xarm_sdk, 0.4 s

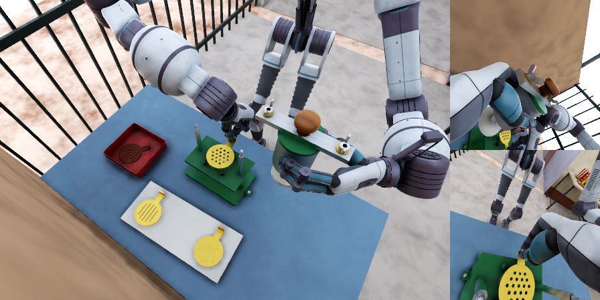R 523 -10 158, 17 -3 -98, -92 36 -17, 0, tips 21 47 153, 25 64 155, 9 56 78. L 634 201 395, -20 -98 -1, -98 20 0, 81, tips 20 -5 153, 28 -106 154, 5 -107 154. Base. Camera 973 209 871, -46 -26 -85, -47 88 -1
right.set_servo_cartesian([523.5, -9.9, 157.7, -170.3, 2.1, -111.2])
right.set_gripper_position(0)
right.move_thumb(20.8, 47.1, 152.8)
right.move_index(25.1, 64.4, 154.7)
right.move_middle(8.8, 56.2, 78.4)
left.set_servo_cartesian([634.0, 201.1, 394.5, -178.1, -89.5, -103.6])
left.set_gripper_position(581)
left.move_thumb(19.7, -4.7, 153.3)
left.move_index(28.5, -106.0, 154.4)
left.move_middle(5.0, -107.0, 154.2)
base.move(0.0, 0.0, 0.0)

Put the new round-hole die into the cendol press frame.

right.set_servo_cartesian([522.9, -11.0, 152.7, -171.0, 1.8, -112.0])
right.move_thumb(28.8, 81.1, 136.8)
right.move_index(31.7, 32.6, 137.9)
right.move_middle(8.8, 56.3, 78.4)
left.set_servo_cartesian([632.9, 200.9, 397.0, -174.0, -89.6, -107.6])
left.set_gripper_position(476)
left.move_thumb(27.9, -62.7, 141.4)
left.move_index(29.6, -68.2, 148.2)
left.move_middle(6.6, -87.5, 151.1)
base.move(0.0, 0.1, 0.0)
